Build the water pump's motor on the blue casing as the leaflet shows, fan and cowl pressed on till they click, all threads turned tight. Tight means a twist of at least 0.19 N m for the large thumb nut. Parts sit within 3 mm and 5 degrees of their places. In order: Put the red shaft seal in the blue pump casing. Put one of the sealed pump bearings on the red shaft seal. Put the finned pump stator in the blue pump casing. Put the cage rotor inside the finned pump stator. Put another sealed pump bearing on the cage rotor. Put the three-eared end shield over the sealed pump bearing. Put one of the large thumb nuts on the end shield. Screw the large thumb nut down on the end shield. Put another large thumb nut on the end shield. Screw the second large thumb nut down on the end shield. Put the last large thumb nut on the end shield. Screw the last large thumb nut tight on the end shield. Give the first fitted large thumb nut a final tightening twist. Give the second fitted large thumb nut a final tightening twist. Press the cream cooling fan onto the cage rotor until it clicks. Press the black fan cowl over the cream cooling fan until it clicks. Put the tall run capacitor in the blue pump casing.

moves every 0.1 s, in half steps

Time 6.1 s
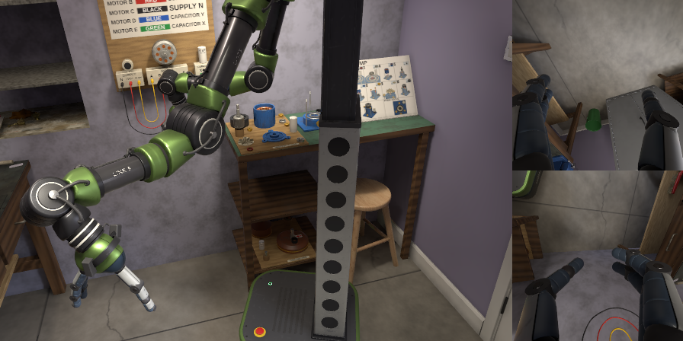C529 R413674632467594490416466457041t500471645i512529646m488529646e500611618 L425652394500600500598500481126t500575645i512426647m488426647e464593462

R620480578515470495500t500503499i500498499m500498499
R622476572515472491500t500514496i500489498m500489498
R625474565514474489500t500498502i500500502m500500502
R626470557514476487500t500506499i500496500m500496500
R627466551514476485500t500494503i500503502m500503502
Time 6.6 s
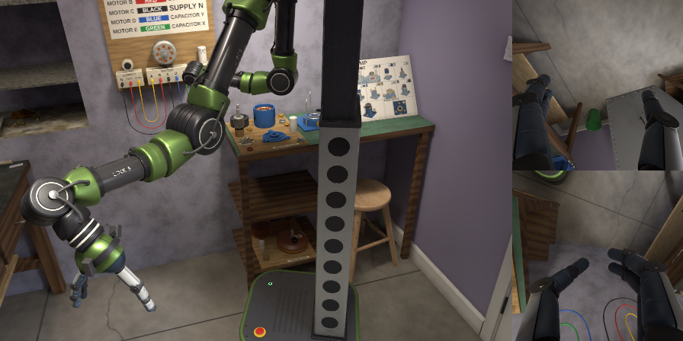C529 R438669645475597494425476439026t500480644i512522646m488522646e521613616 L425652394500600500598500481126t500575645i512426647m488426647e464593462

R630460546513478483500
R631456540513480481500i500502501m500502501
R632454533511482480500i500501500m500501500
R630452526508484478500t500499500
R627452518506486477500
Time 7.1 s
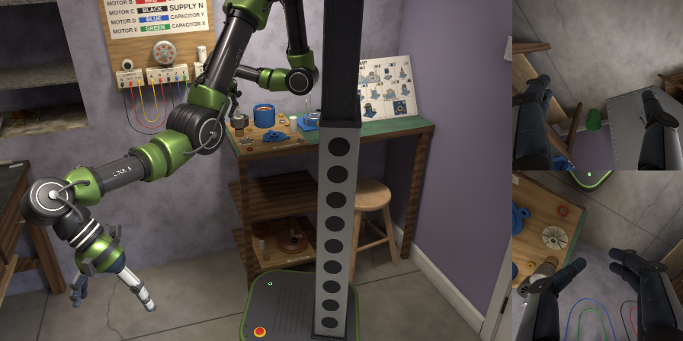C529 R465660653488599498432490428032t500475646i512524647m488524647e538612609 L425652394500600500598500481126t500575645i512426647m488426647e464593462

R622452513506490477500
R603456508504492479500
R580464504503494483500
R549478501
R527490501
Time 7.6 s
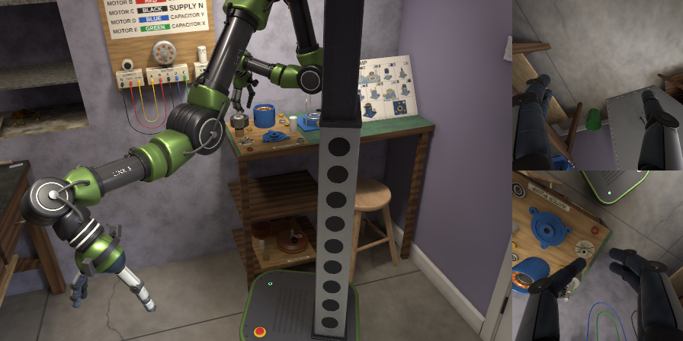C529 R483652654500600500435500424033t500475646i512524647m488524647e548609603 L425652394500600500598500481126t500575645i512426647m488426647e464593462

hold
hold
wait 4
R505500503
hold
hold
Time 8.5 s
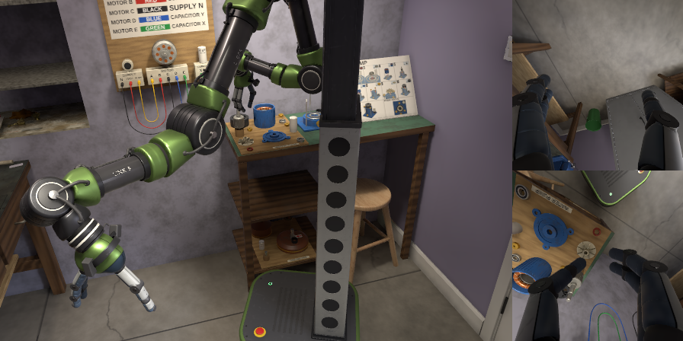C529 R484652654500600500435500424033t500475646i512524647m488524647e548609602 L425652394500600500598500481126t500575645i512426647m488426647e464593462

hold
R504502501500506500500
R504510501500512500500
R506546501500520500500
R506586501500526500500
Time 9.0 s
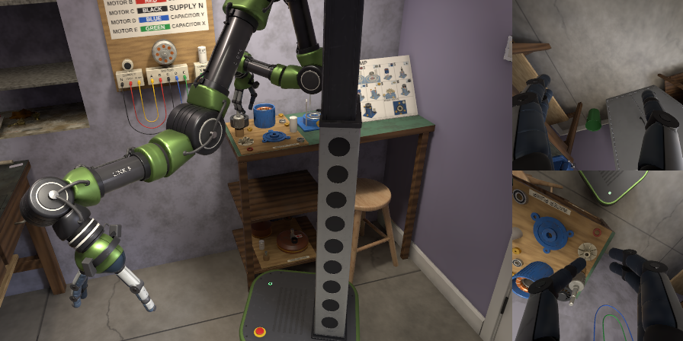C529 R484656654500600500430501429033t500475646i512524647m488524647e548609602 L425652394500600500598500481126t500575645i512426647m488426647e464593462

R508616499500530500500
R508628499500532500500
R510630498500532502500
R510624498500530502500
R510604498498524502500
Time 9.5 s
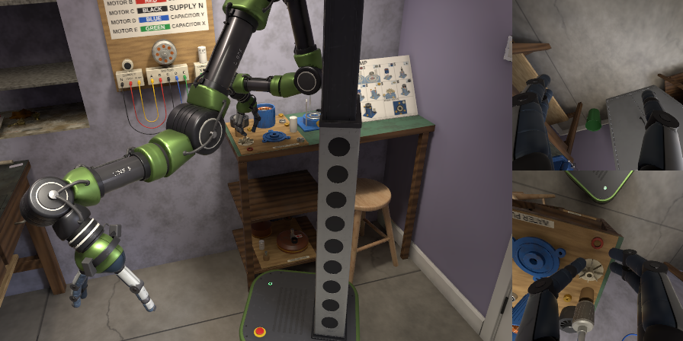C529 R485682653500600500416501446033t500475646i512524647m488524647e545610603 L425652394500600500598500481126t500575645i512426647m488426647e464593462

R510580498498518500500
R506548501500512500500
R504524501
hold
hold
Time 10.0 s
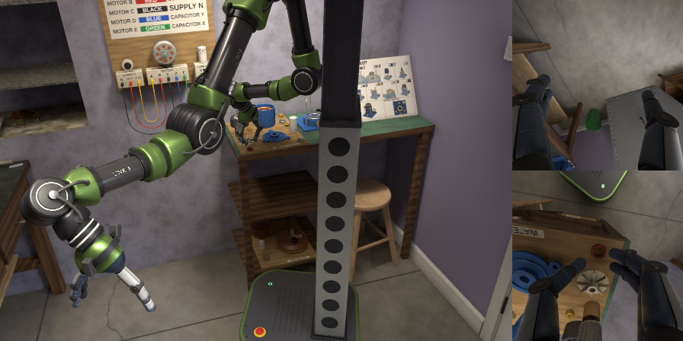C529 R486690653500600500412500452033t500475646i512524647m488524647e543611604 L425652394500600500598500481126t500575645i512426647m488426647e464593462

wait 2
R502504500498498502500
R500510500
R500514500
R500514502
R502514502
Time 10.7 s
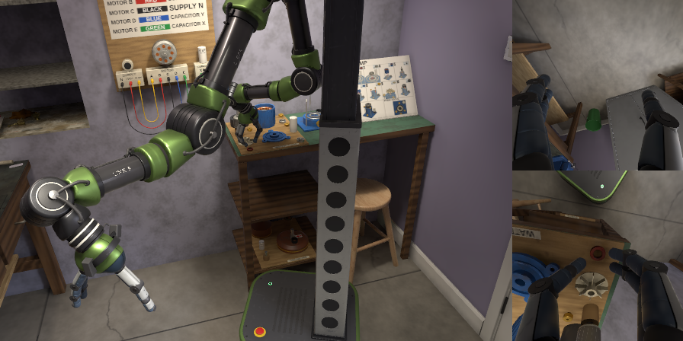C529 R486692653500600500413499451033t500475646i512524647m488524647e542611604 L425652394500600500598500481126t500575645i512426647m488426647e464593462

R502514502
R502514502
R502514502
R502514502
R500514502
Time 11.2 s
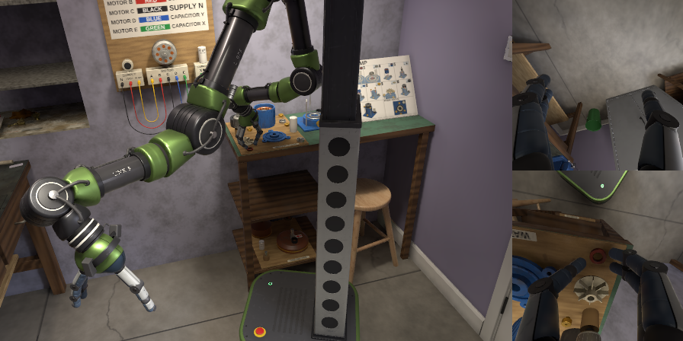C529 R486695653500600500413499451033t500475646i512524647m488524647e542611604 L425652394500600500598500481126t500575645i512426647m488426647e464593462

R502514502
R502514502
R502512502
hold
R502506502
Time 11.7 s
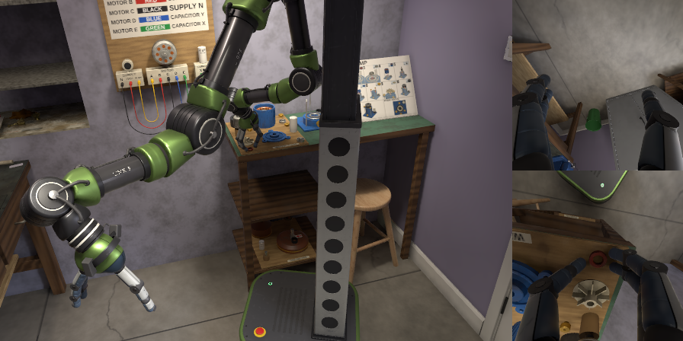C529 R486697653500600500413499451033t500475646i512524647m488524647e541611605 L425652394500600500598500481126t500575645i512426647m488426647e464593462

R502504502
R502506502
hold
R500504500
R502500502
hold
R502500502
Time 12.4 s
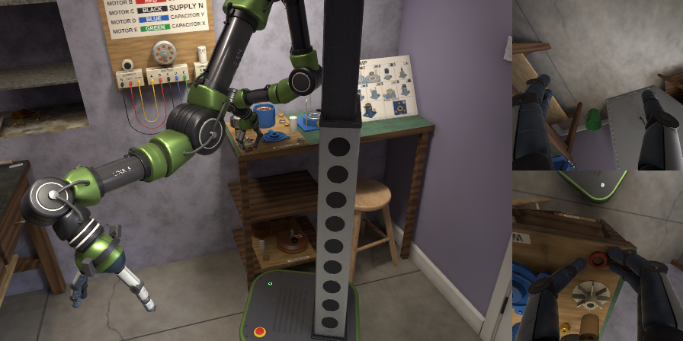C529 R486698653500600500413500451033t500475645i512524647m488524647e541611605 L425652394500600500598500481126t500575645i512426647m488426647e464593462

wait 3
R502498502t500505500i500495500m500495500
R502496502
Rt500505500i500495500m500495500
Rt500505500i500495500m500495500
Rt500505500i500495500m500495500
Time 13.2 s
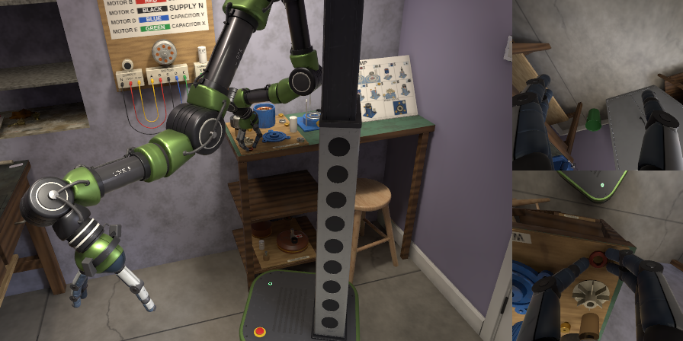C529 R486697653499600500413499451022t500480646i512519647m488519647e541611605 L425652394500600500598500481126t500575645i512426647m488426647e464593462

Rt500505500i500495500m500495500
Rt500505500i500495500m500495500
Rt500501500i500495500m500499500
Rt500501500i500499500m500499500
Rt500505498i500497498m500496498
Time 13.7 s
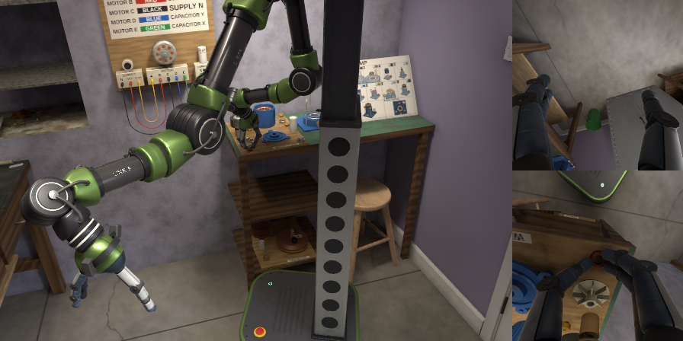C529 R486697653499600500413499451014t500484646i512514647m488515647e541611605 L425652394500600500598500481126t500575645i512426647m488426647e464593462

R502500502t500506497i500497498m500495498
Rt500507497i500496498m500494498
R502496502i500496499
R502496500t500505499i500495499
R500492500t500506498m500494498
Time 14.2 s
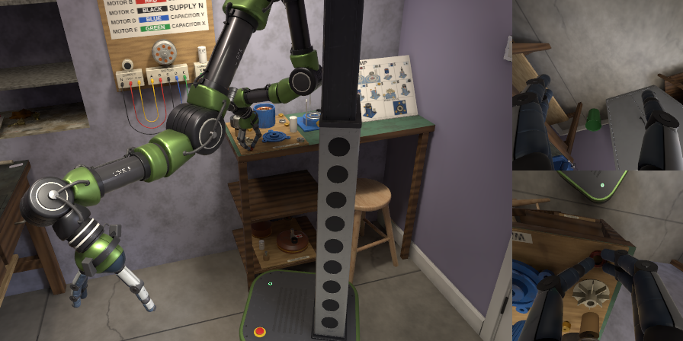C529 R486697653499600500413499451009t500487644i512513646m488514646e541611605 L425652394500600500598500481126t500575645i512426647m488426647e464593462

R500488502i500494498
R507476507t500508497m500493498
R517460515500502500500
R538446530500504500500t500509496i500493497m500492497
R560438550500508500500
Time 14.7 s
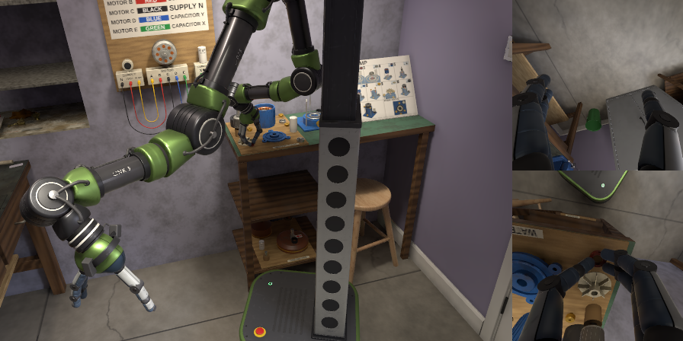C529 R488691655499600500412499452009t500487645i512513646m488513647e543610603 L425652394500600500598500481126t500575645i512426647m488426647e464593462

R581438567500510500500
R593438579500512500500
R600440582502512498500
R601442586502512498500
R601444586502514498500
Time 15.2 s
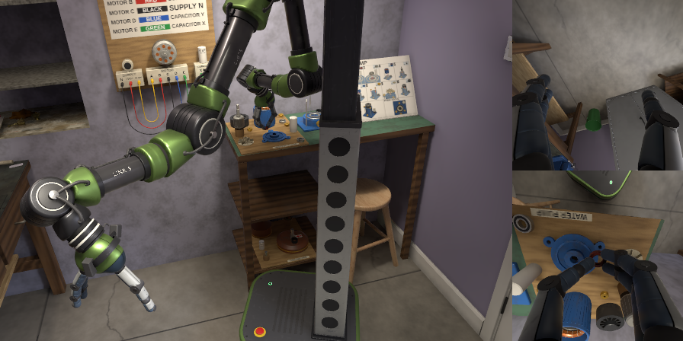C529 R505678669499600499409499459009t500487644i512513646m488513647e538609593 L425652394500600500598500481126t500575645i512426647m488426647e464593462

R601446588502514498500
R603448589502514498500
R605448589502512498500
R605450589502512498500
R605452589502512498500
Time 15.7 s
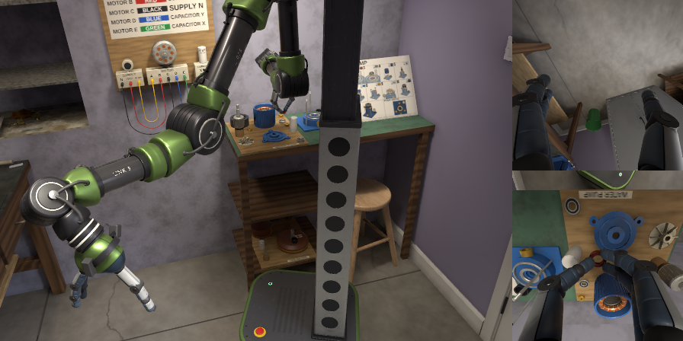C529 R525668687499600499406499467009t500487644i512513646m488513647e526612597 L425652394500600500598500481126t500575645i512426647m488426647e464593462

R605454589502514498500
R606456591500514498500
R607460591500514498500
R608464593500514498500
R607474591502514498500
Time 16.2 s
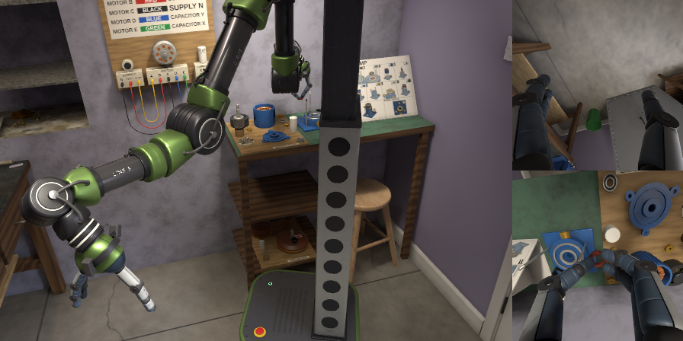C529 R546659705499600499403499476009t500487644i512513646m488513647e523613616 L425652394500600500598500481126t500575645i512426647m488426647e464593462

R605482589502512498500
R591498577502510500500
R569516559500508500500
R543524537
R524520518
